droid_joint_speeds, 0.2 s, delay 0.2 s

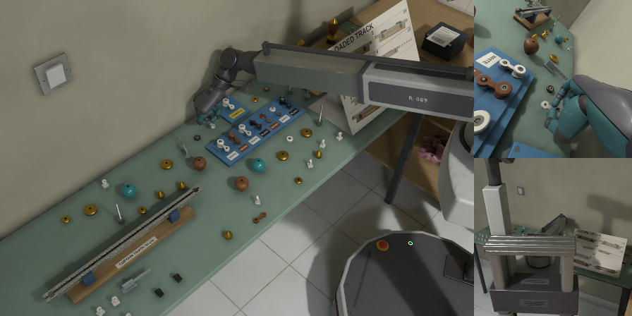R joints 10 76 308 38 -66 -81, 848 -25 22, -1 0 -100, 52 85 -1, 0, tips 18 38 104, 20 54 102, 6 34 77, -8 30 71, -17 31 63. Torso joints 693. Base. Camera 292 1058 1203, 26 -62 -74, -92 -39 0

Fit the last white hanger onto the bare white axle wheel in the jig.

[0.01, 0.09, -0.161, -0.25, 0.46, 0.93, 1.00, 0.000, 0.000, 0.000, 0.000, 0.000, 0.000, 0.000, 0.000, 0.000, 0.000, 0.000, 0.000, 0.000, 0.000, 0.000, 0.000, 0.000, 0.000, 0.00]
